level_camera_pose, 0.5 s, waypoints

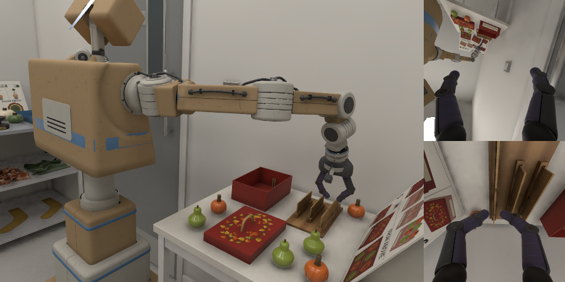R 396 362 795, 21 94 27, -79 0 61, 19, tips 0 -18 146, 0 18 147. L -356 84 1320, 84 35 -41, 34 26 91, 126, tips 0 75 146, 0 -74 147. Base. Camera 450, 1 25 97, 100 -5 0
R599591449521594527421500561019t500500500i500500500 L411521580584535459534526591126t500500500i500500500 B500500500

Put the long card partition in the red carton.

R599600449521594527421500562006t500507500i500492500
